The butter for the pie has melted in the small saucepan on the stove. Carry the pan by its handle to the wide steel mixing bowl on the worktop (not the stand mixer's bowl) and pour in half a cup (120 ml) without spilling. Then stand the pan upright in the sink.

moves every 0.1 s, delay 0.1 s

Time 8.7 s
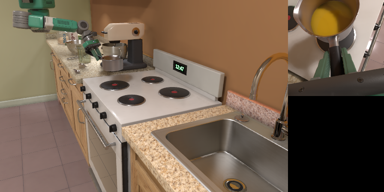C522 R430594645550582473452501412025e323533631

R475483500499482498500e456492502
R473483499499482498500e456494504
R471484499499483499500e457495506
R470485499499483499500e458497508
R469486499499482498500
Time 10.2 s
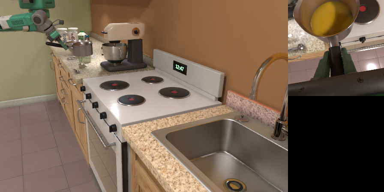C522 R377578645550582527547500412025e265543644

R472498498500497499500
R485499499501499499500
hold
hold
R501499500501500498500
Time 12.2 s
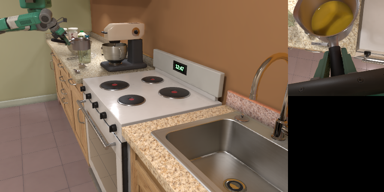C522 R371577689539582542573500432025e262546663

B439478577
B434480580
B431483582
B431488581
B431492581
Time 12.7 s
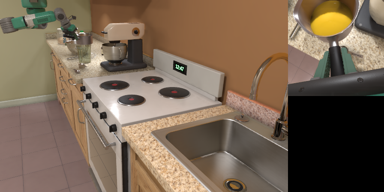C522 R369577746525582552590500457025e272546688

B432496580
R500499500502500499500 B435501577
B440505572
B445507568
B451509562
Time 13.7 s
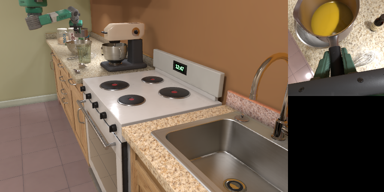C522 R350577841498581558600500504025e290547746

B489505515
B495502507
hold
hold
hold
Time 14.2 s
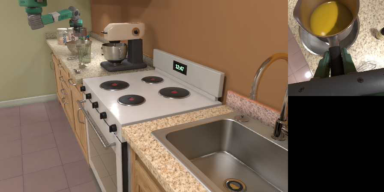C522 R348577848496581558600500507025e292547753

hold
hold
R510503508502497500500
R521507517502494499500
R533510527502491498500
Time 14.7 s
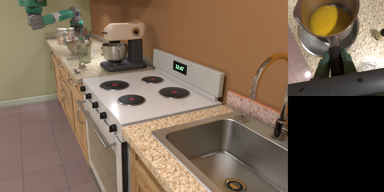C522 R350579850494581558599500510025e294547753

R538511531502489495500
R538509531503488490500
R534505527505489486500
R524500519507492483500
R517497514508494482500
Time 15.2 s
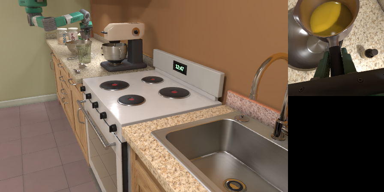C522 R368584864496581559595484528025e313551765

R509497508508495482500
R505499505508496482500
R501500502508497481500
R498501500508498481500
R497501499509499482500
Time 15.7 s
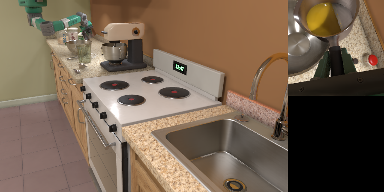C522 R371584868518571568581451531025e309560763

R496501499509499484500
R495500499507499486500
R495499499506499488500
R497499499506500490500
R497500499505500492500
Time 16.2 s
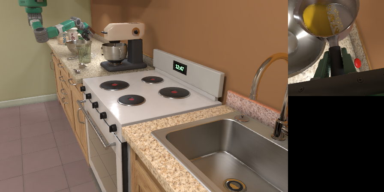C522 R369584867534557575565428525025e297572758

R497500499504500493500
R497500499504499493500
R497500499505499493500
R497500499505500492500
R496500499505500492500
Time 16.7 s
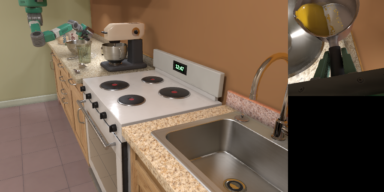C522 R368585866541547578554418521025e289580758

R496500499505500493500
R496498499505500493500
R496496499504500492500
R496494499504500492500
R496494499505500492500
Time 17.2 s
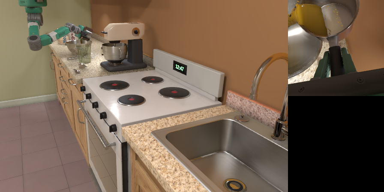C522 R366585866547537580542411517025e281587759

R495494499506500491500
R494495498506500490500
R494494498505500489500
R494494498505500489500
R494494498506500489500
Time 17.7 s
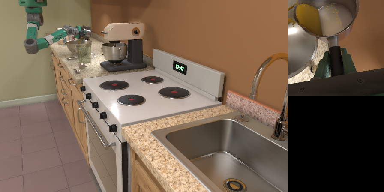C522 R363582865552522582525404510025e272595760

R494495497506500489500
R493496497506500489500
R493496498506500489500
R493496498505500489500
R494496499504500490500
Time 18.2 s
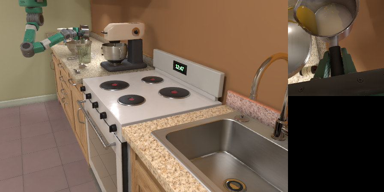C522 R360580863555504584506400502025e262603765

R496497499504500494500
hold
hold
hold
R501499500501500500500
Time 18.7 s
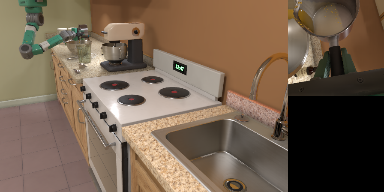C522 R358580863555498584498400499025e257607768

hold
hold
R500499501
hold
R501499501500500501500
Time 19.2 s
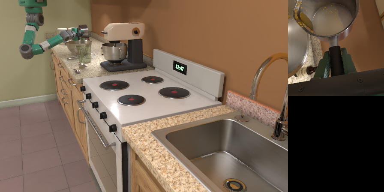C522 R358580863555498584498400499025e257607768

R503501501498500505500
R506502501497500510500
R509503503496499514500
R510503504495500516500
R511504504495500517500
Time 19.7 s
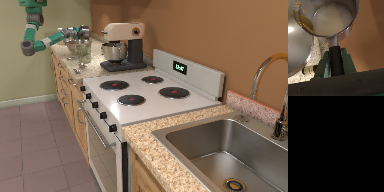C522 R361581864553513584514401506025e264599762

R510505504495501517500
R510506504495501517500
R508506501495501518500
R507503495495501518500
R505499487495502517500
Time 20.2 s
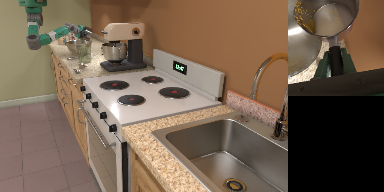C522 R366585865547538580544412517025e280586757

R502495478495502517500
R498493469495502517500
R496491460495502517500
R493491454495502517500
R491491449495502517500
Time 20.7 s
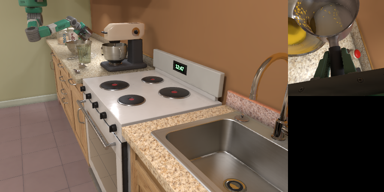C522 R365582850533560573568431525025e283570752

R489491446495502517500
R487492446496502517500
R486493446496502517500
R485494447495502517500
R484495449495502517500
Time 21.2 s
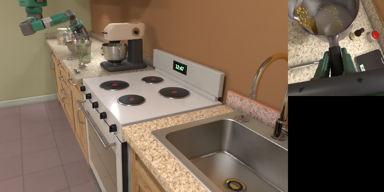C522 R359578823514574566586458529025e276558748

R484496453495502518500
R486497459496502518500
R489498468496501518500
R491498478496501516500
R494499488496501512500
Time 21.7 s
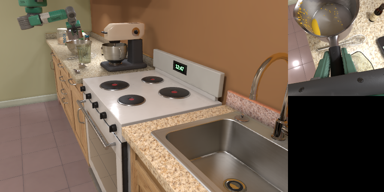C522 R352577803491581558595489530025e274547747

R497499494498501508500
hold
R500500499501500502500
hold
R500499500
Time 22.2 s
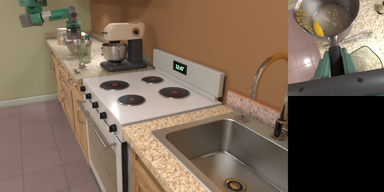C522 R351577800483582555596500529025e277543748

hold
hold
hold
hold
hold
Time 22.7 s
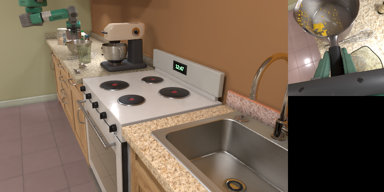C522 R351577800483582555596500529025e277543748

hold
hold
hold
hold
B501499500
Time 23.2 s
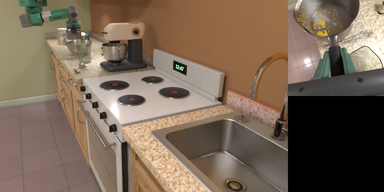C522 R351577800483582555596500529025e277543748

B505498500
B510496500
B515493500
B520490500
B526488500
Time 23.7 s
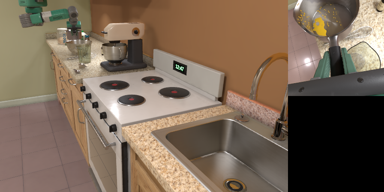C522 R353577796483582555596500529025e279543744

B531486500
B535483500
B539481500
B543480500
B548477500
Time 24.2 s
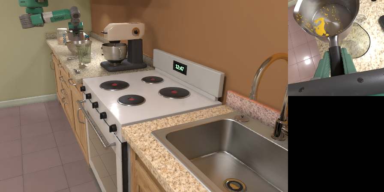C522 R362577777483582555596500529025e288543727

B551475499
B554475499
B558473500
B560471500
B562471500
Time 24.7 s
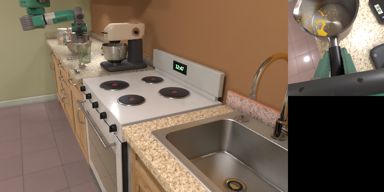C522 R376577747484582555596500529025e301543698

B563471500
B565469500
B566469500
B566469500
B566469500
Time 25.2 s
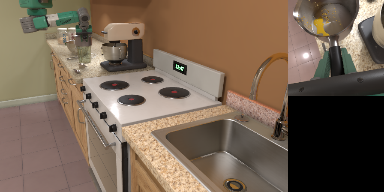C522 R393577712484582555596500529025e318543663

B565469500
B565469500
B564470500
B562471500
B561471500
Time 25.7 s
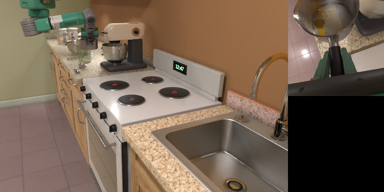C522 R410577677484582555596500529025e335543628

B557473499
B554475500
R500499501 B551476500
B548477500
B544479500
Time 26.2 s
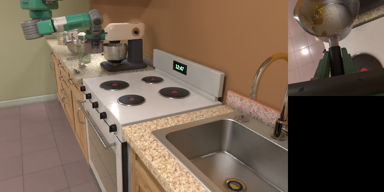C522 R425577646484582555596500529025e350543597

B539482500
B535484500
B531485500
B526487500
B521490500
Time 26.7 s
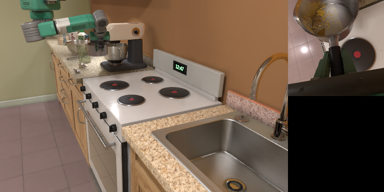C522 R434577627484582555596500529025e360543576

B516493500
B510495500
B504498500
B503499500
B506497500
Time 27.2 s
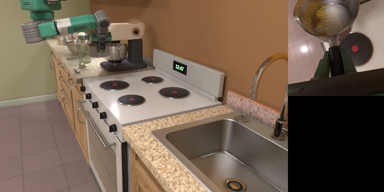C522 R437577621484582555596500529025e364543568

B511495500
B517492500
B523489499
B528487499
B533485500
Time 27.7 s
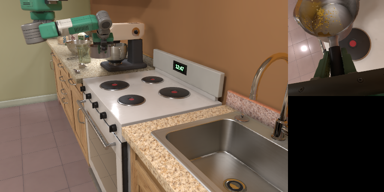C522 R441577612484582555596500528025e367543562

B537483500
B542480500
B546478500
B550477500
B553475499
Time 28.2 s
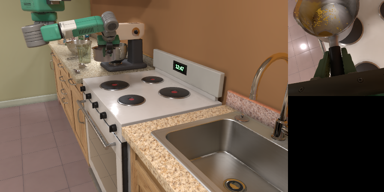C522 R452577590484582555596500528025e377543541

B556473499
B559473500
B561472500
B563470500
B564470500
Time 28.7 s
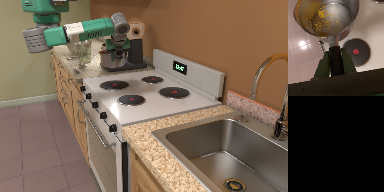C522 R467577558484582555596500528025e392543510

B567469500
B566469499
B566469499
B567469499
B565470500
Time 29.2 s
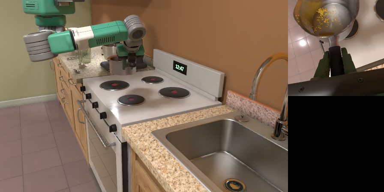C522 R485577522484582555596500528025e409543474

B564470500
B562471500
B560472499
B558473499
B555475500
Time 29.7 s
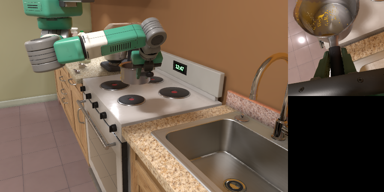C522 R501577488484582555596500528025e426543439

B553476500
B548477500
B544479500
B540482500
B536484500
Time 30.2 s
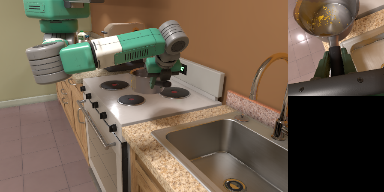C522 R514577461484582555596500528025e439543412

B531486500
B525488499
B520490499
B515493500
B510496500
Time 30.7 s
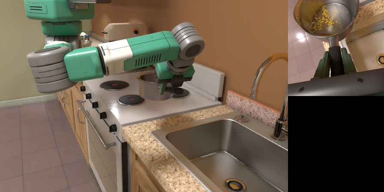C522 R521577446484582555596500528025e446543396

hold
hold
hold
hold
hold
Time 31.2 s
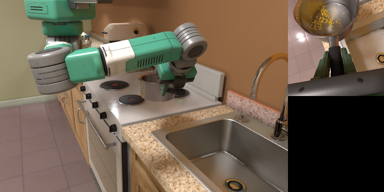C522 R521577445484582555596500528025e448543393

hold
hold
hold
hold
hold
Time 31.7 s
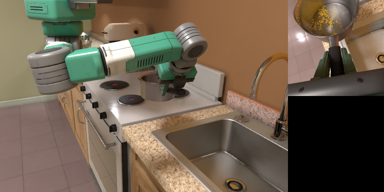C522 R521577445484582555596500528025e448543393

hold
hold
hold
hold
hold
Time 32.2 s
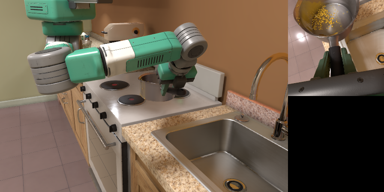C522 R521577445484582555596500528025e448543393

hold
hold
hold
hold
R502499500
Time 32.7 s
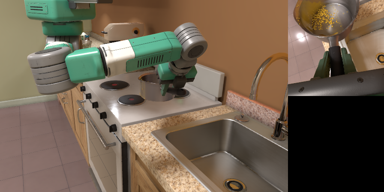C522 R521577445484582555596500528025e448543393

R514500501
R528500503501502500500
R543503506501506500500
R550507507501509500500
R554514508501511500500
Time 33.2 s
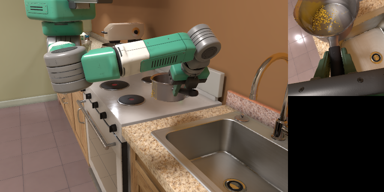C522 R534578446487582556597500523025e456543396

R555520507501513500500
R550527506501514500500
R546533506501514500500
R541540506501514500500
R535545504501513500500
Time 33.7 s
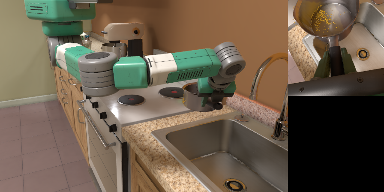C522 R560591450500582558600500499025e473548403

R528548503501510500500
R523551502501508500500
R519553502
R515554502501502499500
R512555502
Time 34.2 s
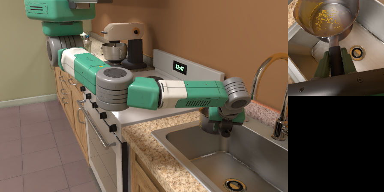C522 R572617451508582557599501485025e481560410

R509555501
R507555501
R505556501
R504555500
R503550500
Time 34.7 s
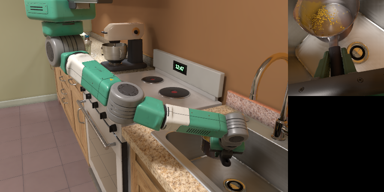C522 R576646452508581557599501485025e487575419

R502542500
R501531500
R500522500
R500515500
R500511500
